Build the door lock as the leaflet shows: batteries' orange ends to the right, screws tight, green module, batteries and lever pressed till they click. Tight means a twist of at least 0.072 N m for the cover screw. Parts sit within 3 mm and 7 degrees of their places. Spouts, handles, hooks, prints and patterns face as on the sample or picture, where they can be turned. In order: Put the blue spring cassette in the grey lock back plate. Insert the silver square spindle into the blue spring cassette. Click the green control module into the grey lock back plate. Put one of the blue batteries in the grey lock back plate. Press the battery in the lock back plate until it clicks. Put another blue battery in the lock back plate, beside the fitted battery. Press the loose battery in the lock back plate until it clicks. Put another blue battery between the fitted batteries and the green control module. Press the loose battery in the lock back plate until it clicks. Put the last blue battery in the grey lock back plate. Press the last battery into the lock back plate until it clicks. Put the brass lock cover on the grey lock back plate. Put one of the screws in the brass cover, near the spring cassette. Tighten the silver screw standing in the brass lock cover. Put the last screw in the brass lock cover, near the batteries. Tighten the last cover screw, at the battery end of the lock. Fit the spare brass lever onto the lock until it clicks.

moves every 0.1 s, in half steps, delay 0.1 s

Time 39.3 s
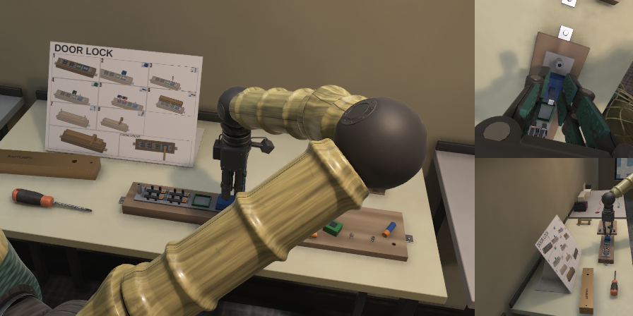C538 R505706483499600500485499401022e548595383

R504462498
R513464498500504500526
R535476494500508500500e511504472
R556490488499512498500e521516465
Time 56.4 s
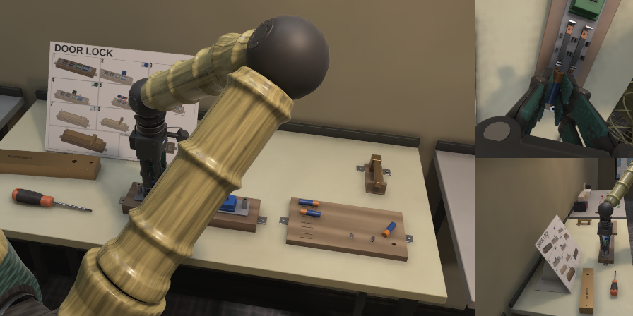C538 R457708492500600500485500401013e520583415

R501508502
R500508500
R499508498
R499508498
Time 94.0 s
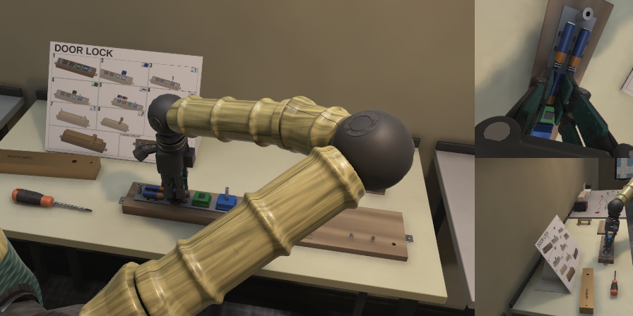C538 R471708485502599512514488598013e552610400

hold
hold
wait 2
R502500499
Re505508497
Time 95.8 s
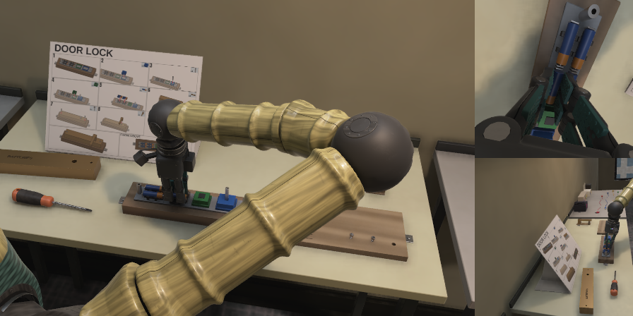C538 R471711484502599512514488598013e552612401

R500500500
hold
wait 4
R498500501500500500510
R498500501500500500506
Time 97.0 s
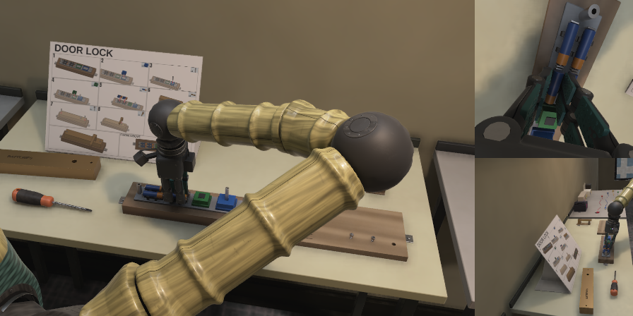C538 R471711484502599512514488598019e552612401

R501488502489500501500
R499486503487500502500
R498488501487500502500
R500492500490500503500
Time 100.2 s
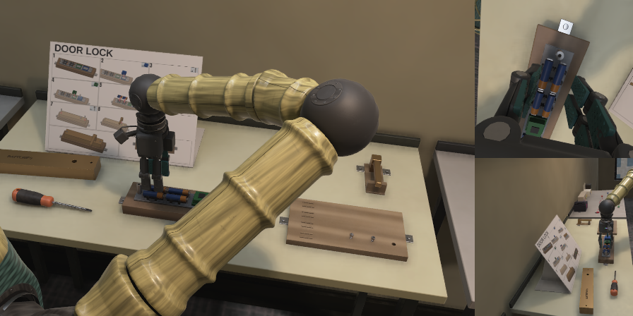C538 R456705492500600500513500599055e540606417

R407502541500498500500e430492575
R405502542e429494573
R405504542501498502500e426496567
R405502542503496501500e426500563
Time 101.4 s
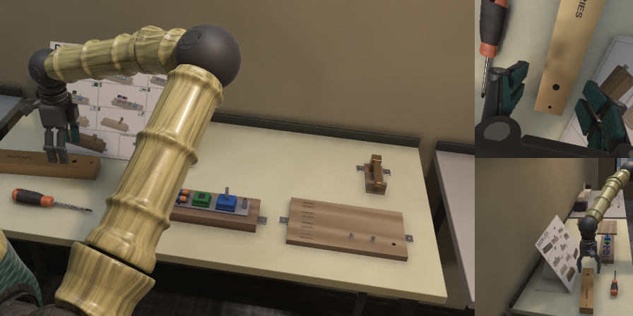C538 R395707519500600499507501600078e489606458

R474510511e478510513
R487512504
R495510503500500500500
R499506503
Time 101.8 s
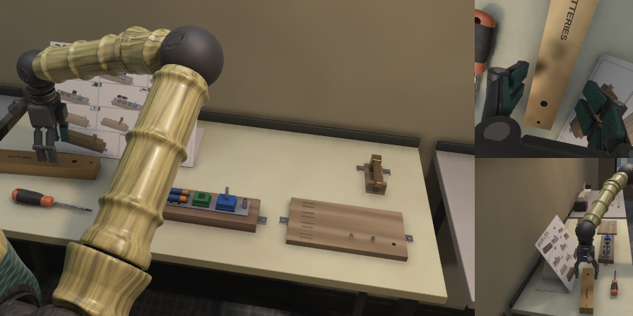C538 R388709522500600500506500600078e483609461

hold
R500500500
hold
R499502498
R501508493502498499500
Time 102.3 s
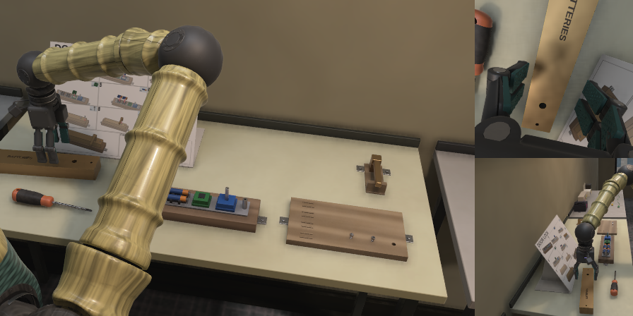C538 R388710522500600499506501600078e483609462

R501518488
R501526493500498500500
R501530497
R502526499
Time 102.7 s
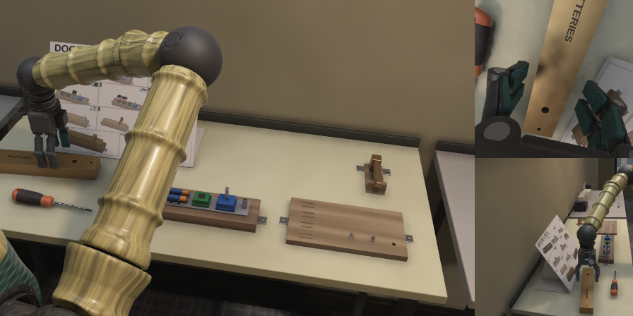C538 R388714520500600500505500600078e483610462

R499520498e504514507
R499516498
R500512500
R500506500
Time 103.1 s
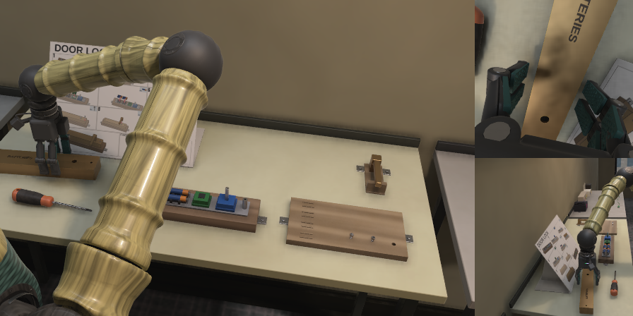C538 R389719520500600500505500600078e483612464

hold
R500500500500500500460
R500500500500500500460
R500498500500500500460
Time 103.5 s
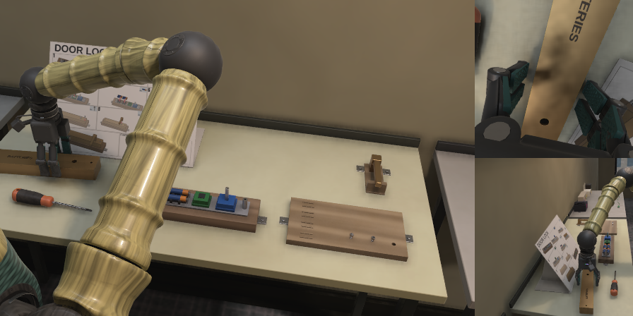C538 R389720520500600500505500600076e483613464

R500498500500500500460
R498498501500500500490
R498498501500500500490
R499498498500500500490
hold
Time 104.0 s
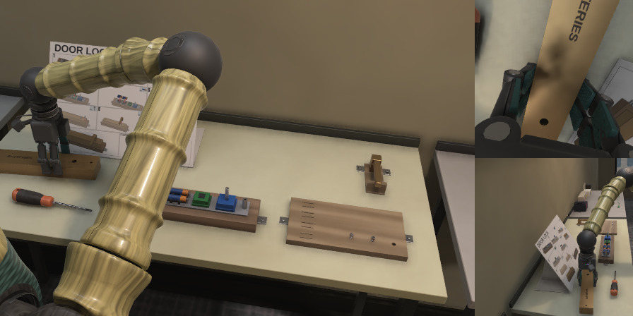C538 R389720520500600500505500600057e483613464

R500498500
hold
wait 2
R504486498
R513472494
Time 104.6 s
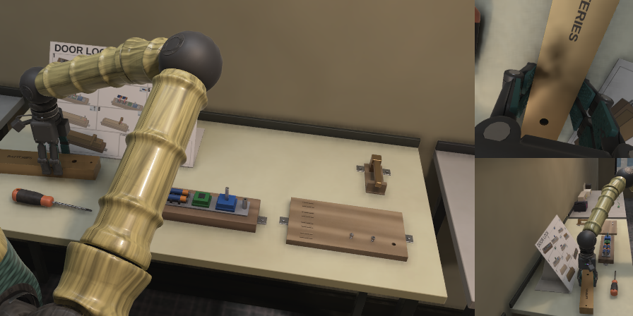C538 R389720520500600500505500600057e483613464

R533460486
R557454479501502502500e560476464
R578456473e577478453
R590460469499504503500e581478447
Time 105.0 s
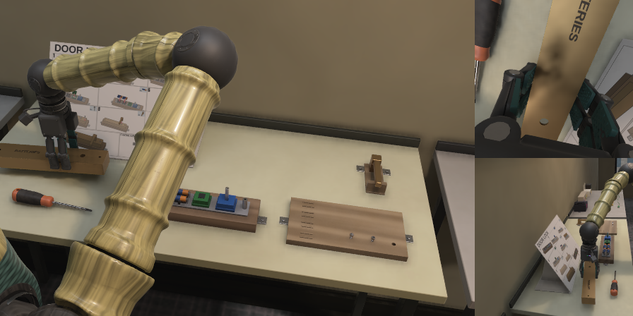C538 R398711517500600501505499600057e490608459

R591460469e582480444
R591460469500502500500e580482441
R591462469e577484438
R591460467500504500500e575488434
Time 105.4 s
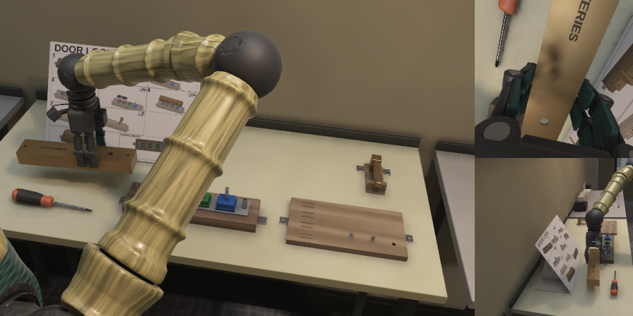C538 R418704510500600501507499600057e508603446

R591460467e573492431
R593462468498504501500e572494429
R593462468e570496425
R591460467e566500425
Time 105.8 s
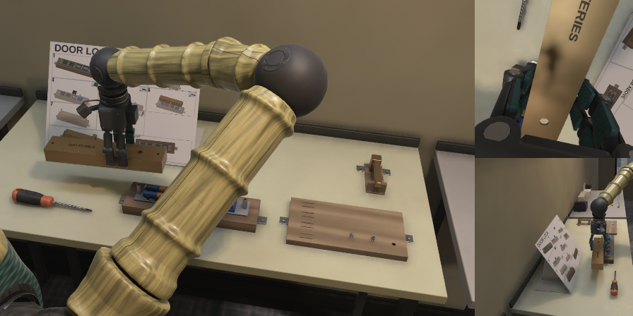C538 R439696503500600501510500600057e524601431

R591460469500502500500e563504424
R591462469499504498500e561508424
R590466469500504500500e557512425
R589470468500504500500e554514424
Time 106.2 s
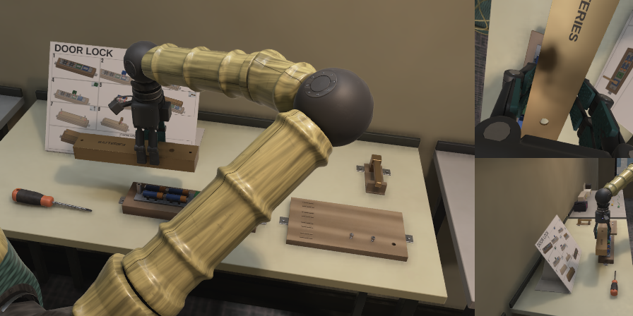C538 R459688496500600501511499599057e539602414

R589476468e552520428
R586486471498502501500
R581500474498502501500
R573514476500504500500
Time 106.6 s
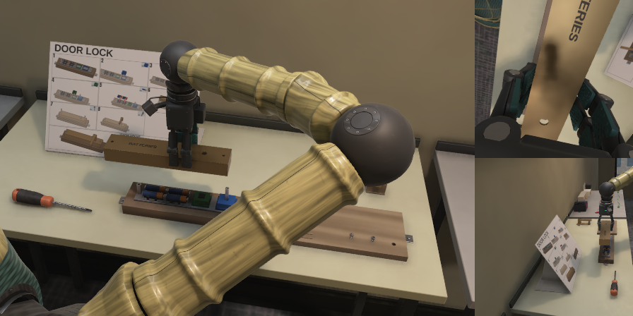C538 R478684489500600500513500599057e551606397

R557534479e533534462
R538548486e524536481
R522556494e516530497
R508552498e508522507
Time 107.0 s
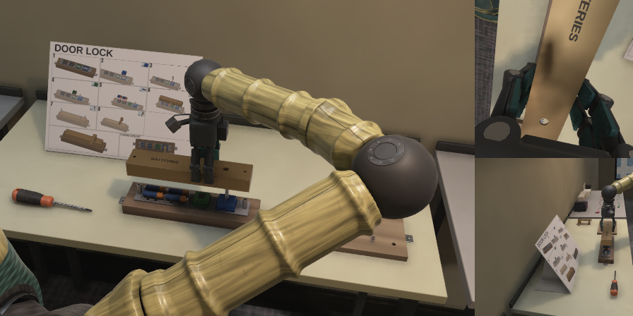C538 R489693485500600500514500599057e558613389

R499540498e504516509
R497528499
R498518501
R500510500
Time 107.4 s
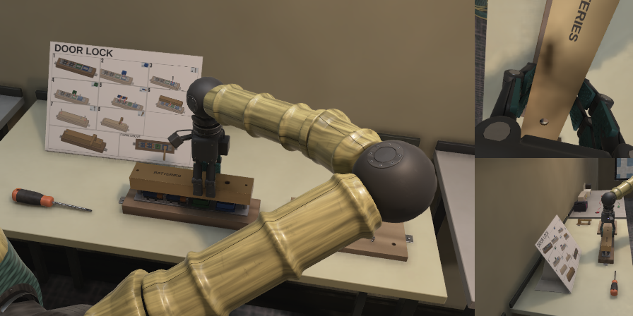C538 R490702485500600500514500599057e559616390

R499502498
hold
hold
R498496501
R498498501
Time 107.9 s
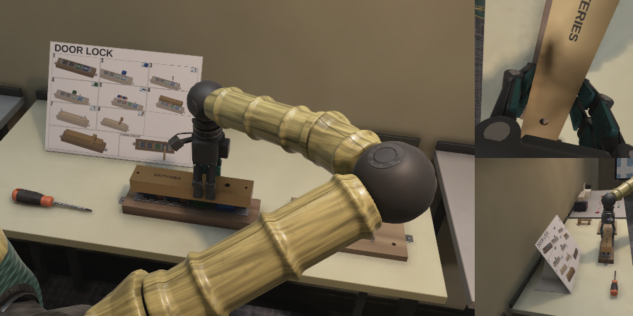C538 R490704485500600500514500599057e559617391

R498502501
R499504498
R499506498
R498508501
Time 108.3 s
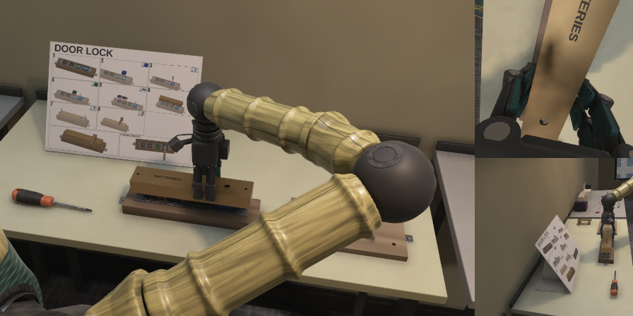C538 R490705485500600500514500599057e559617391

R498508501
R498508501
R499508498
R499508498
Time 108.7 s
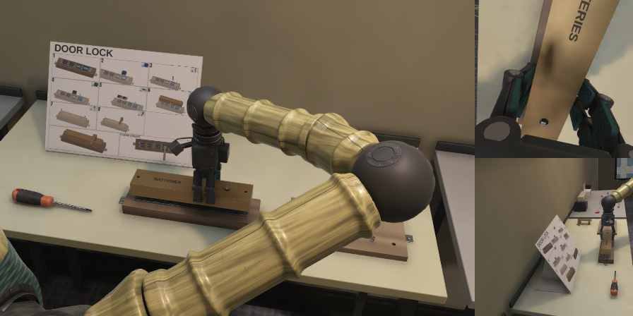C538 R490707485500600500514500599057e559618392

R499506498
R497506499
R498506501
R498506501
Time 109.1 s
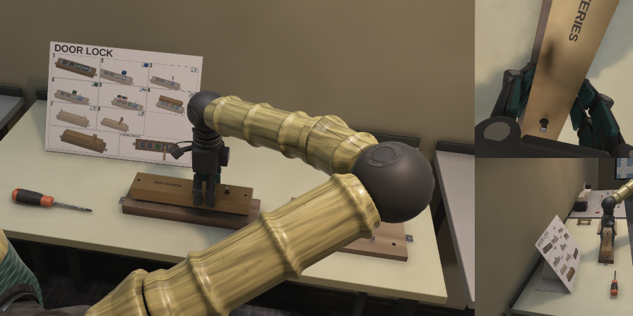C538 R490710485500600500514500599057e559618392

R498506501
R499508498
R499508498e504510500
R498506501e504510503
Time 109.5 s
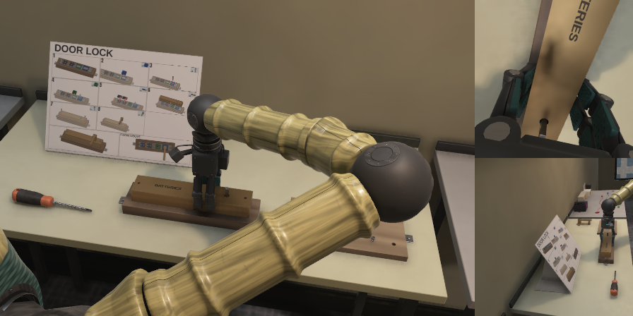C538 R490712485500600500514500599057e559619393

R498504501
R500496500
hold
hold
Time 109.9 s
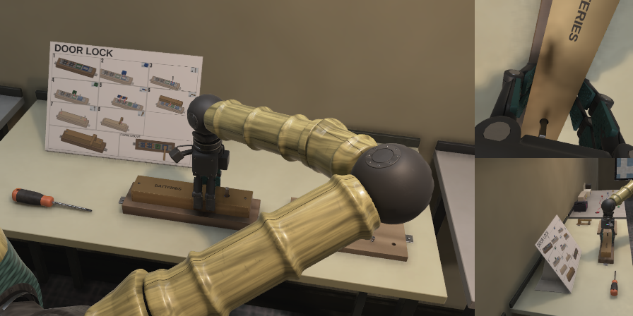C538 R490712485500600500514500599057e560620393

R497496499
hold
hold
R498500501500500500513
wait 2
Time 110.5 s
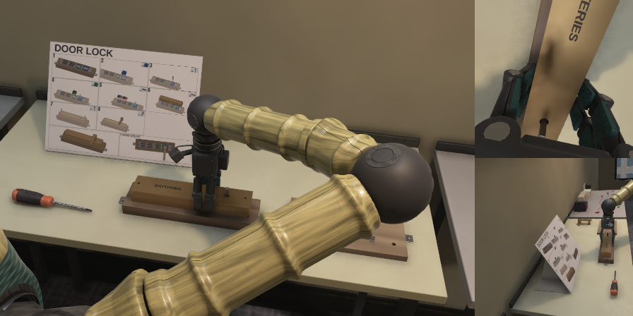C538 R490712485500600500514500599062e560620393

hold
hold
hold
R499484498
R499466498
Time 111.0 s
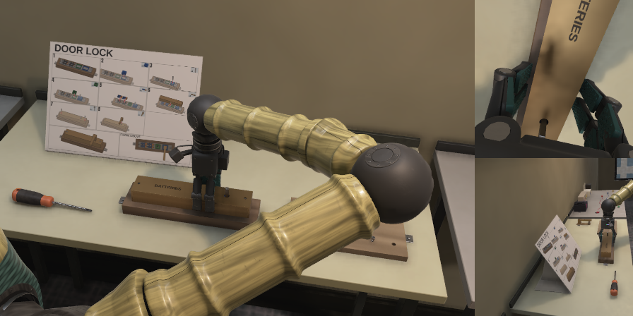C538 R490712485500600500514500599070e560620393

R504444498500504500500
R510430497500510500500
R524430495500520500500e505486464
R542438490500532500460
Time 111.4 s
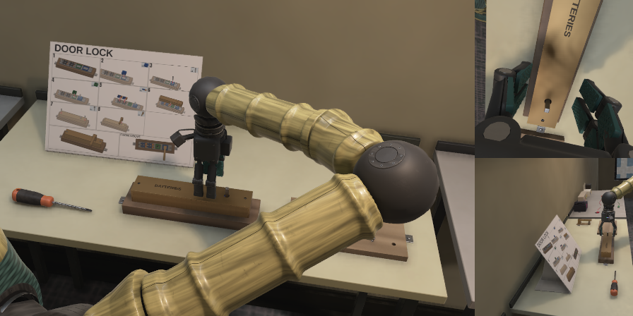C538 R491699485500600501520499598070e559615389

R563456487500546500460
R579472484498560501460
R587488482498568501472e521520443
R590502480500572500500e524528444
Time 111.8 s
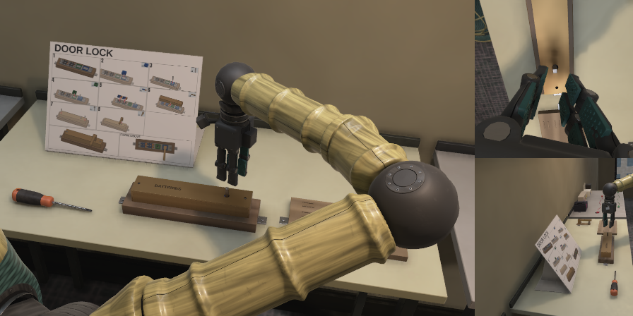C538 R506690482499600500556500583025e562615378

R595514480499572498500e521528447
R595522480499572498500e518530451
R595528480499574498500e518534451
R595530480499574498500e516532456
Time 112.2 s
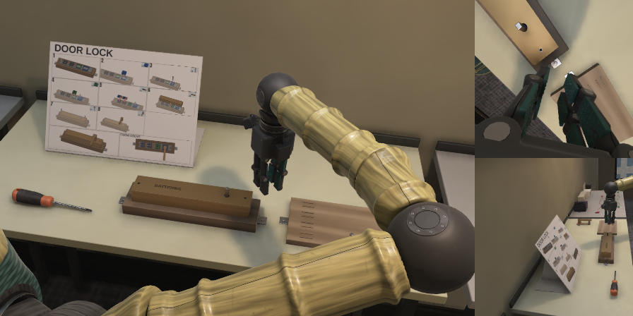C538 R527694477499600500591501541024e567622365

R595532480499574498500e516534459
R595532480499572498500
R595532480501572497500
R593532481501574497500
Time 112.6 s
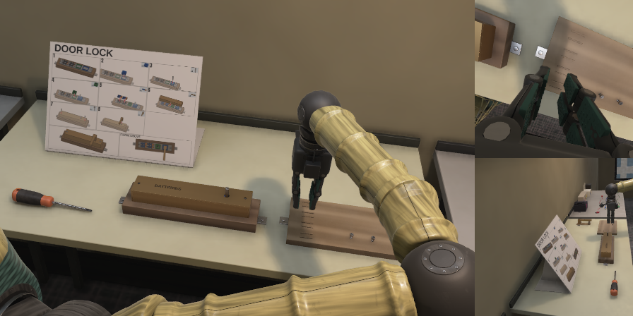C538 R549701473499600500599501486024e570630356

R592532479500572500500e510534471
R589530481500568500500e509534478
R575526485499558498500e506524481
R559520489501546497500
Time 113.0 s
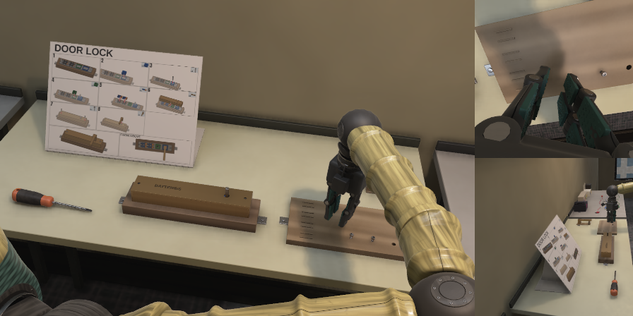C538 R569708468499600500578501437024e573637349

R540514491501532497500
R524512495499522498500
R513510498499514498500
R506508499499508498500
